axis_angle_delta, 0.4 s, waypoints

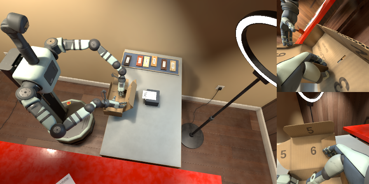R 618 -39 1002, 32 75 -58, 92 -40 -1, 81, tips 13 -10 103, 18 89 104, 3 89 105, -11 90 102. L 588 96 873, 2 -4 -100, -11 99 -4, 16, tips 13 -30 103, 18 -56 104, 4 -61 104, -10 -56 102. Base. Camera 756 -631 2179, -1 50 -86, 99 14 7

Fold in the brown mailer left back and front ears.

right position: -3.6 -3.4 1.7; rotation: 0.25 0.55 0.80 0.3; thumb: 0.0 0.0 0.0; index: 0.0 0.0 0.0; middle: 0.0 0.1 0.1; ring: -0.1 0.2 0.0
left position: -0.2 0.4 -1.7; rotation: 0.66 0.70 0.26 1.6; gripper: 1.9; thumb: 0.0 0.2 0.1; index: 0.0 -0.3 0.1; middle: 0.0 -0.1 0.1; ring: -0.1 -0.1 0.0
base: 0.0 0.0 0.0
